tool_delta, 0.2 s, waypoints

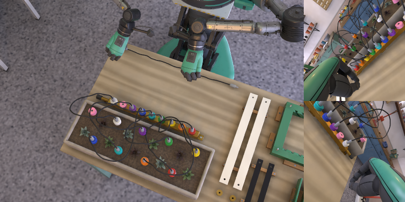R -248 1301 720, -33 94 7, -37 -6 -93, 0, tips 15 42 124, 16 53 126, 7 44 70, -10 40 62, -21 39 56. L 72 1230 576, 15 97 -18, 42 10 90, 0, tips 15 -41 124, 18 -52 126, 6 -44 68, -10 -41 60, -21 -40 55. Base. Camera 1413, -6 93 36, 100 7 0

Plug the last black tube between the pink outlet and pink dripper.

R503478507502485499500t501506498i501496499m500500499r500500500l500501500 L475525527497482502500t501497499i500503499m500500500r500501500l500500500 B501500500
